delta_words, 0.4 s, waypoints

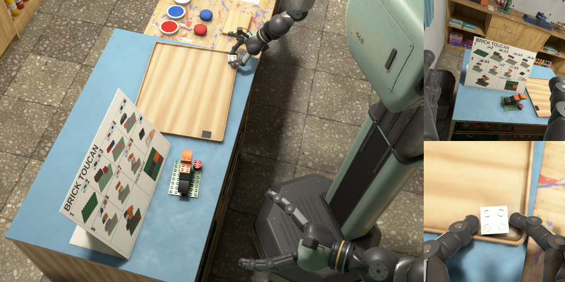R 109 1360 1239, -65 76 1, -3 -5 100, 35, tips 0 -27 145, 23 102 129, 0 26 146, -23 102 129. L 117 900 355, -88 25 41, 35 -26 90, 126, tips 0 76 145, 23 -74 147, 0 -74 147, -23 -74 147. Base. Camera 2166, 2 85 53, 100 -2 0

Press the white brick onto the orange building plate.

R right 0 close 22t500506499i500500500m500493500r500500500 L right 0 B500500500
